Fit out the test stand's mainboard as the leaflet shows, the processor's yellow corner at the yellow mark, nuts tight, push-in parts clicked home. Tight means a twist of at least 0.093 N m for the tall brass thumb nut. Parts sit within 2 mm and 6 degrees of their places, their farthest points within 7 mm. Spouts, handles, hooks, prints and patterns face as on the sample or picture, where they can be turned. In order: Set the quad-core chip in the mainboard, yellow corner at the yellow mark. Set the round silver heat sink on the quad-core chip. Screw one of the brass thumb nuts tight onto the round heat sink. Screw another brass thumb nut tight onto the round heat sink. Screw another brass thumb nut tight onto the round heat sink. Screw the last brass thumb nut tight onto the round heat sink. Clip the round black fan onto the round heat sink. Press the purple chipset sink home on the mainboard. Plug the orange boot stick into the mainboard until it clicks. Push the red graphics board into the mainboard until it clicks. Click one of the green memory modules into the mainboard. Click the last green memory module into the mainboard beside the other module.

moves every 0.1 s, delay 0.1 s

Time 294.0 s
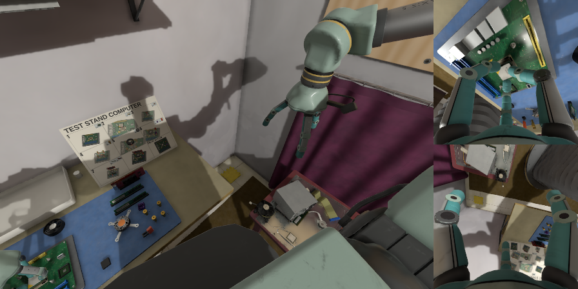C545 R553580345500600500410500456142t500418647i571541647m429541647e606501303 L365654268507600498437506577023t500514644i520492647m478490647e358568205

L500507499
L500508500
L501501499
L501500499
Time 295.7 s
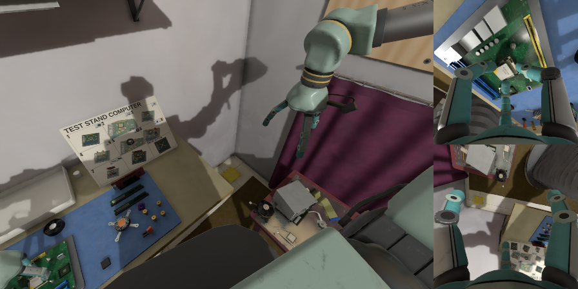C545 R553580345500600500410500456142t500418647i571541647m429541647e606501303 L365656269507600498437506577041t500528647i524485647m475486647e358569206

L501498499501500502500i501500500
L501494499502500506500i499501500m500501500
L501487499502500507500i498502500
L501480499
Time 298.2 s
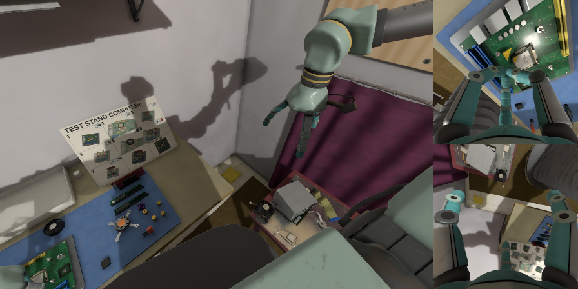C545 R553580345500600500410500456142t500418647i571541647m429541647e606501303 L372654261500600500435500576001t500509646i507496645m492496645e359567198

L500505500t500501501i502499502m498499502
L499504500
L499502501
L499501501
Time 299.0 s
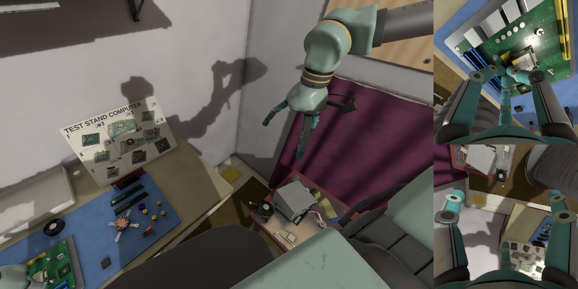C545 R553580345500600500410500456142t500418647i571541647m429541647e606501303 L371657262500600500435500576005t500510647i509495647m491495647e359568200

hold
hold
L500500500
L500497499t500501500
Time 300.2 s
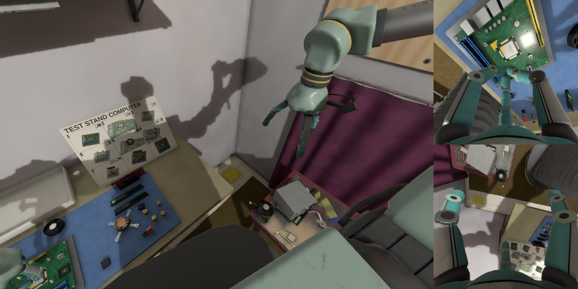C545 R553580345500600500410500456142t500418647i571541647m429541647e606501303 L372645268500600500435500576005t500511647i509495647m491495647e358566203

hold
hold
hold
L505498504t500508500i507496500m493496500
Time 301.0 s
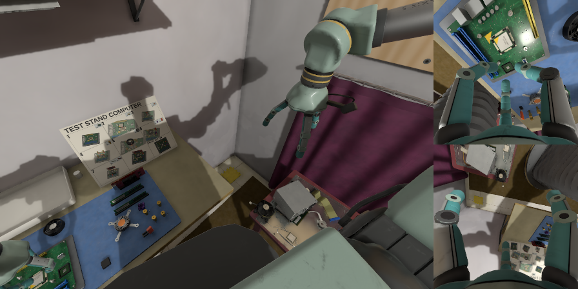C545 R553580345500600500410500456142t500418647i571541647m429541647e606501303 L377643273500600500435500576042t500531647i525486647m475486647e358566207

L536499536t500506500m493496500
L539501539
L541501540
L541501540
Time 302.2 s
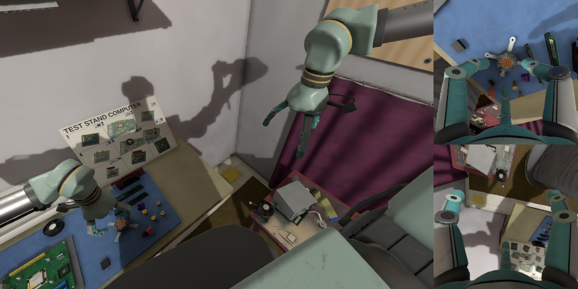C545 R553581345500600500410500456142t500418647i571541647m429541647e606501303 L412646309500600500433500575064t500540647i535480647m466480647e370576252

L500508499
hold
hold
hold
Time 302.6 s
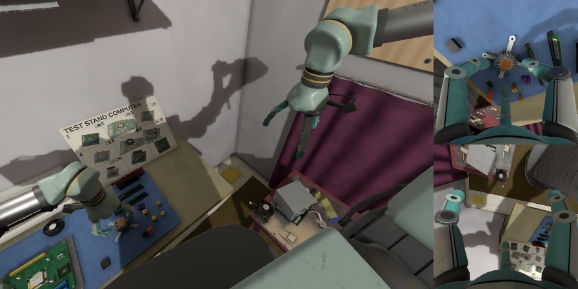C545 R553580345500600500410500456142t500418647i571541647m429541647e606501303 L412649309500600500433500575064t500540647i535480647m466480647e371578254

hold
hold
hold
L499501499
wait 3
L500509498
L500517498
L500524498
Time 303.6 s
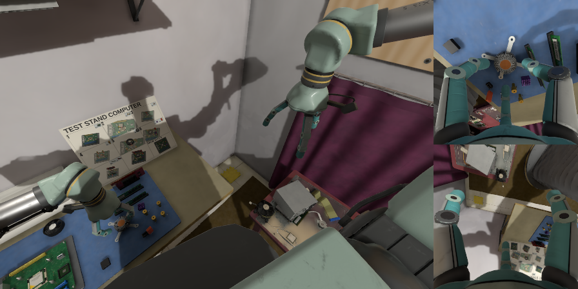C545 R553580345500600500410500456142t500418647i571541647m429541647e606501303 L412650309500600500433500575064t500540647i535480647m466480647e371578253

L500524499
L499521499
L499516499
L499510499
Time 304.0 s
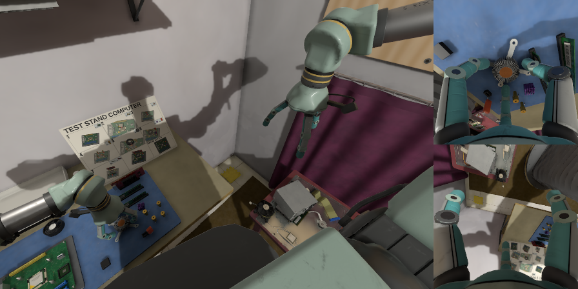C545 R553580345500600500410500456142t500418647i571541647m429541647e606501303 L412658309500600500433500575064t500540647i535480647m466480647e373583253

hold
hold
hold
Lt500495500i496502500m504502500
Li495503500m504503500
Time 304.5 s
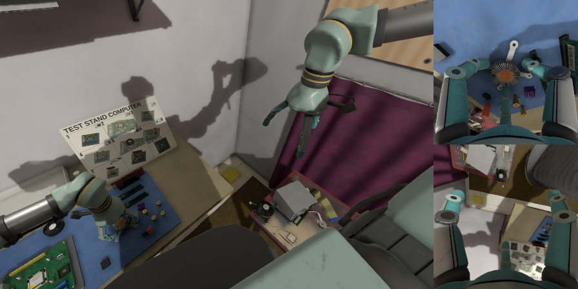C545 R553580345500600500410500456142t500418647i571541647m429541647e606501303 L412660309500600500433500575064t500540647i535480647m466480647e373584253

Lt500495500m504503500
Lt500495500i495503500m504503500
Lt500498500i498501500m501501500
Lt500495498i493504498m506503498
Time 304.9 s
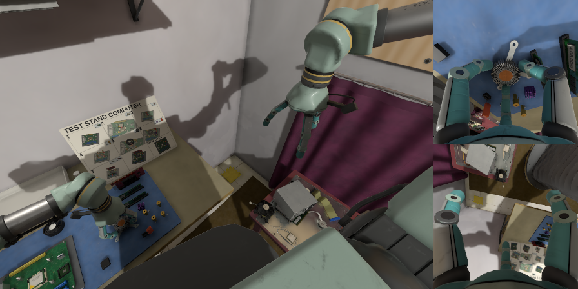C545 R553580345500600500410500456142t500418647i571541647m429541647e606501303 L412660309500600500433500575052t500534647i530483647m470483647e373584253

Lt500490497i488507496m512507496
Lt500486495i483510493m518510493
Lt500487496
Lm516509494
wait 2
L500495499
L500489499
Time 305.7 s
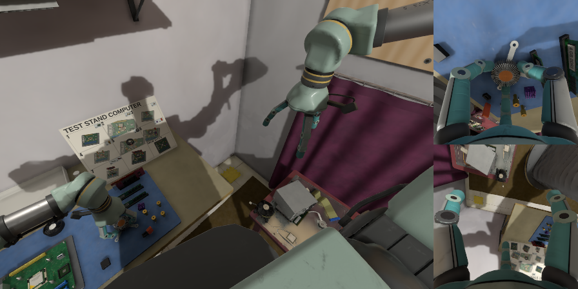C545 R553580345500600500410500456142t500418647i571541647m429541647e606501303 L412660309500600500433500575046t500531646i527485646m473485646e373584253

L500480499
L499472498
L496462496
L491456491
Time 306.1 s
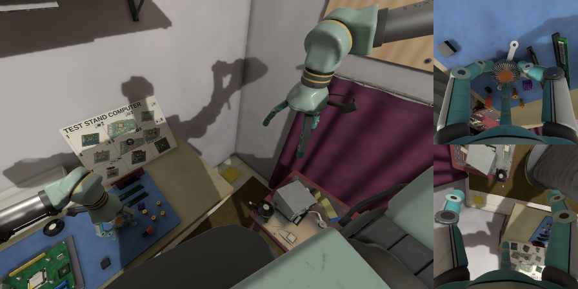C545 R553580345500600500410500456142t500418647i571541647m429541647e606501303 L412652309500600500433500574046t500531646i527485646m473485646e372581253

L478463479
L464477467
L454490459
L450497456
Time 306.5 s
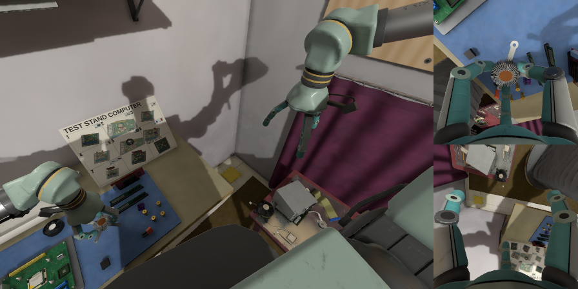C545 R553581345500600500410500456142t500418647i571541647m429541647e606501303 L405641303500600500433500574046t500531646i527485646m473485646e366572246

L450500455500501500500
L450501455
L451500456
L451500456
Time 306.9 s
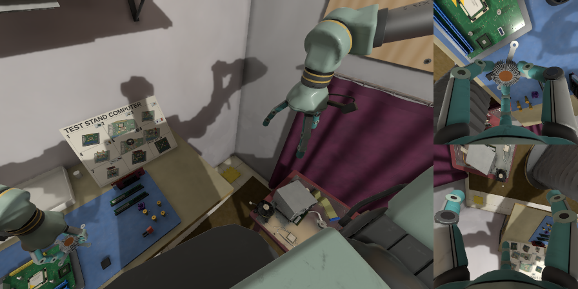C545 R553580345500600500410500456142t500418647i571541647m429541647e606501303 L389641289500600500434500575046t500531646i527485646m473485646e360569226

L451503456
L454507458
L464514467
L475521478
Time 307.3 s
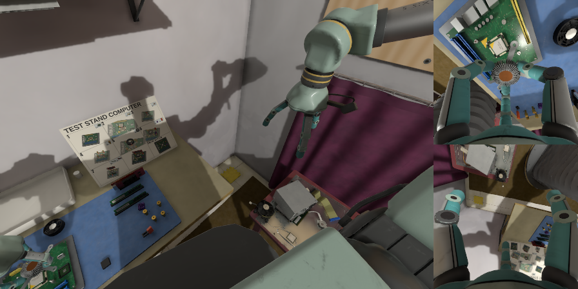C545 R553580345500600500410500456142t500418647i571541647m429541647e606501303 L370642273500600500434500575046t500531646i527485646m473485646e358565207

L488524488
L495521495
L500513499
L501506500
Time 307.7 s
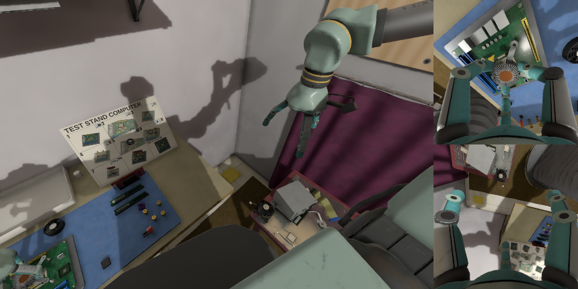C545 R553580345500600500410500456142t500418647i571541647m429541647e606501303 L365649268500600500434500575046t500531646i527485646m473485646e358566203

hold
hold
L501500499500501500500
hold
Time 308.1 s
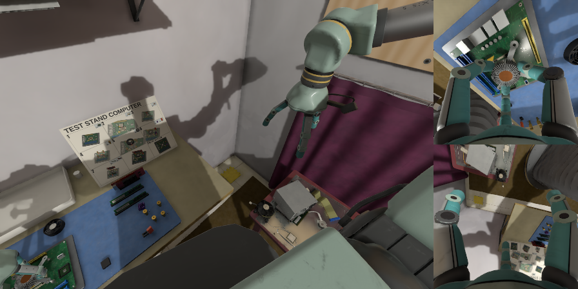C545 R553580345500600500410500456142t500418647i571541647m429541647e606501303 L365650268500600500434500575046t500531646i527485646m473485646e358567203

Li483508494m515510494
hold
hold
hold
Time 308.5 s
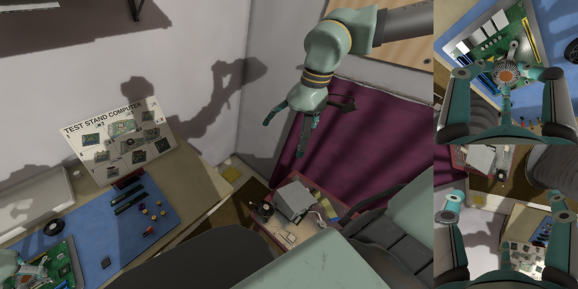C545 R553580345500600500410500456142t500418647i571541647m429541647e606501303 L365650268500600500435500576046t500531646i526484646m472485646e358567203

L501500500
Li485509494
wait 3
L501500499
L501501499500501500500
L501503499
L501506499
L501507499
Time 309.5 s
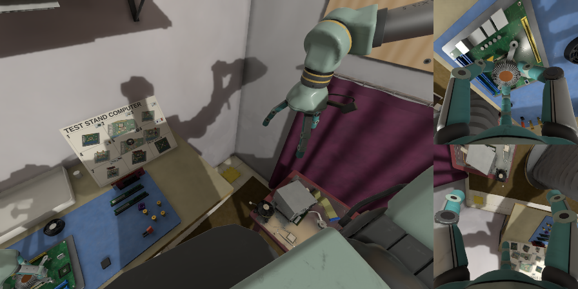C545 R553580345500600500410500456142t500418647i571541647m429541647e606501303 L365650269500600500435500576046t500531646i526484646m472485646e358567203

L500507499e500500504
L500507499e499497503
L501507499e500500503
L501508499e500502502
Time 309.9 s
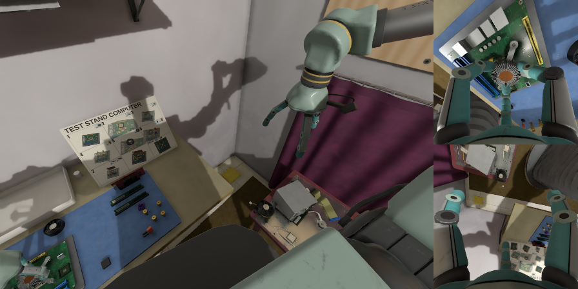C545 R553580345500600500410500456142t500418647i571541647m429541647e606501303 L365653269500600500435500576046t500531646i526484646m472485646e358568204

L501507499t500488496i486509494m516508494e500501502
hold
L501500499
hold
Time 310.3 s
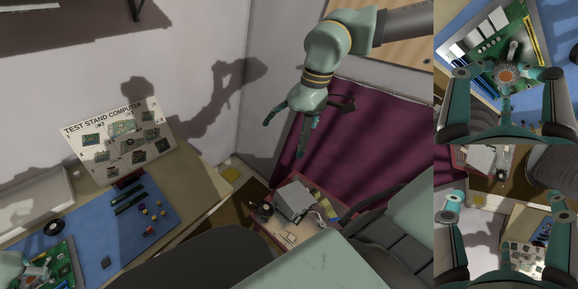C545 R553580345500600500410500456142t500418647i571541647m429541647e606501304 L365654269500600500435500576046t500531646i526485646m473485646e358568205

hold
hold
hold
hold
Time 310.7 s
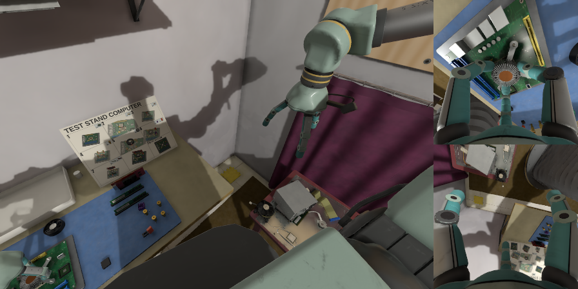C545 R553580345500600500410500456142t500418647i571541647m429541647e606501303 L366654269500600500435500576046t500531646i526485646m473485646e358568204

Lt500493498i491505497m510505497
Lt500499500i498501500m502501500
Lt500501500i501499500m499499500
Lt500502500i502499500m498499500
Lt500503500i503499500m497498500
Lt500506500i506497500m495497500
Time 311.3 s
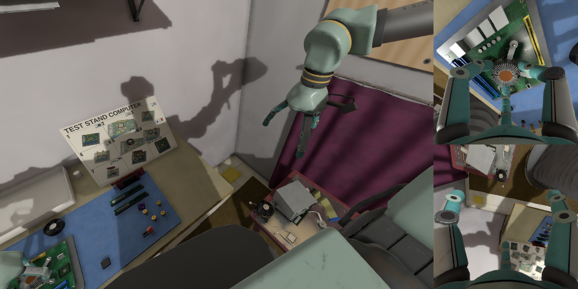C545 R553580345500600500410500456142t500418647i571541647m429541647e606501303 L366654268500600500435500576051t500533646i529483646m471484646e358568204

L500501499
Lt500504500m497498500
hold
Lm499499500
L500498499
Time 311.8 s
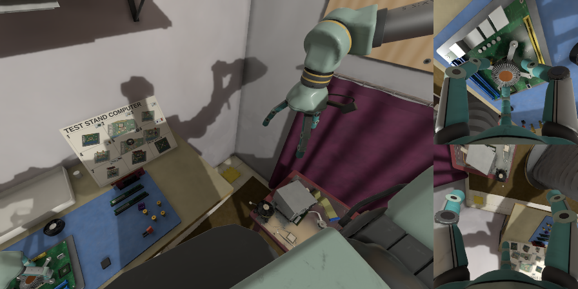C545 R553580345500600500410500456142t500418647i571541647m429541647e606501303 L365654268500600500435500576062t500539646i534480647m466481646e358568204

L500493499
L501485500
L501475500
L501472499
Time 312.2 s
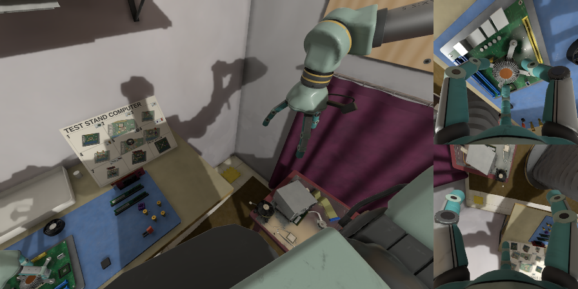C545 R553580345500600500410500456142t500418647i571541647m429541647e606501303 L365651268500600500435500576063t500540646i534480647m466480646e358567204

L501480499
hold
hold
hold
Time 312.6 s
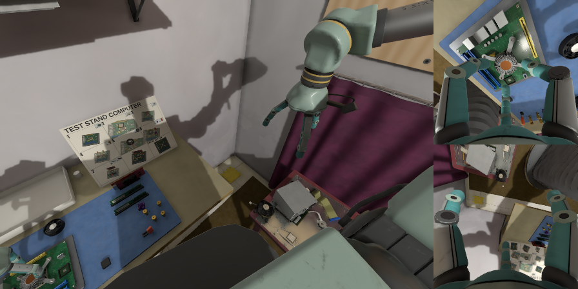C545 R553580345500600500410500456142t500418647i571541647m429541647e606501303 L365644268500600500435500576063t500540646i534480647m466480646e358564202

L507497505500498500500t500498500i498501500m502501500
L515494511501496500500t500490500i491505500m509505500
L527493520501494500500t500488500i490506500m510506500
L536496527500492500500t500488500i489506500m510506500
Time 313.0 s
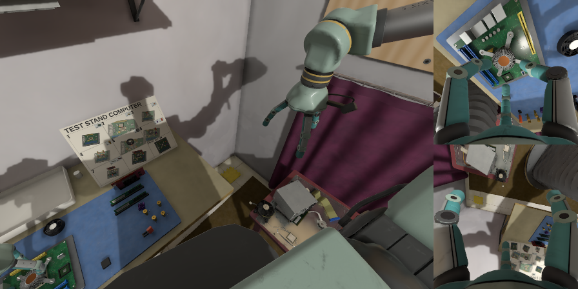C545 R553580345500600500410500456142t500418647i571541647m429541647e606501303 L368643271500600500433500574052t500533646i530483647m470483646e358564204

L546499534500490500500t500489500i490506500m510506500
L550500538500489500500t500498499i496502499m503502499
L553500540500488500500t500493498i491505497m509505497
L553500540500488500500t500499500i499501500m501500500
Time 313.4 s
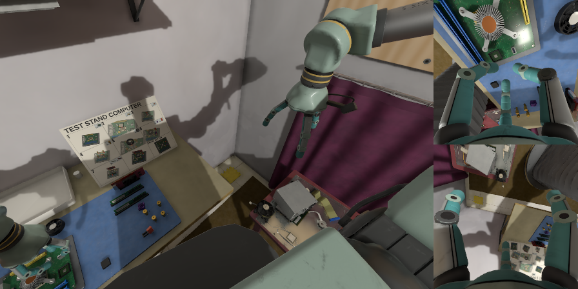C545 R553580345500600500410500456142t500418647i571541647m429541647e606501303 L383642283500600500425500566030t500523646i520489646m480489646e358568216

L553501539500488500500t500495499i494503498m506503498
L553501539500488500500t500500501i501499501m500499501
L552501540501488500500t500499499i497502499m502501499
L552501540501488500500t500494498i492505497m507504497
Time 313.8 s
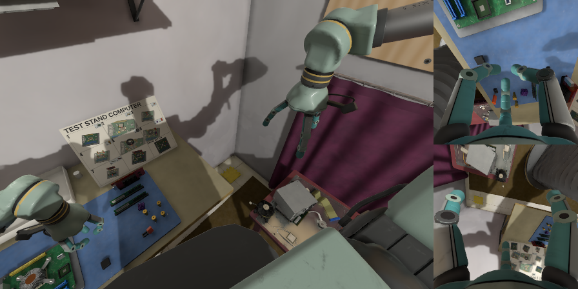C545 R553580345500600500410500456142t500418647i571541647m429541647e606501303 L401642297500600500416500554022t500519646i516491645m484490645e363573236

L553501539500488500500t500499500i499500500m500500501
L552501539500488500500t500496499i496502498m504503499
L549503537500489499500t500504502i506497503m495498503
L544506533501490499500m496498502
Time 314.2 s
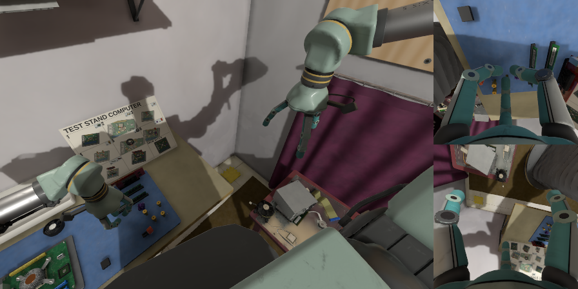C545 R553581345500600500410500456142t500418647i571541647m429541647e606501303 L419642311499600500409500542014t500516645i512493644m487492644e372578255

L533512524501492500500
L521516514501494500500
L510514506i501499500
hold
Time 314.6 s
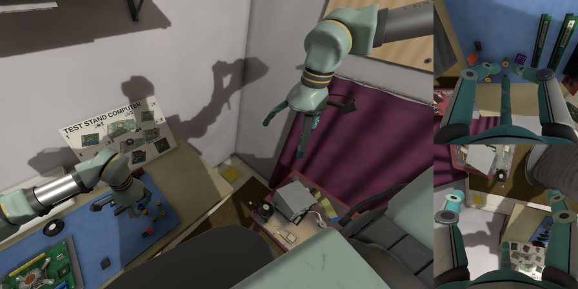C545 R553581345500600500410500456142t500418647i571541647m429541647e606501303 L430646319500600500406500533023t500520646i517490647m483490646e382582267

hold
L499501499500500500500
hold
hold
L500509499
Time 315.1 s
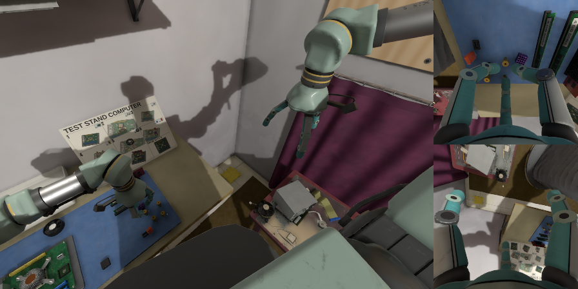C545 R553580345500600500410500456142t500418647i571541647m429541647e606501303 L431647320500600500405500533024t500520646i517490646m483490646e383583268

L500517499
L499524498
L499524499
L499521499
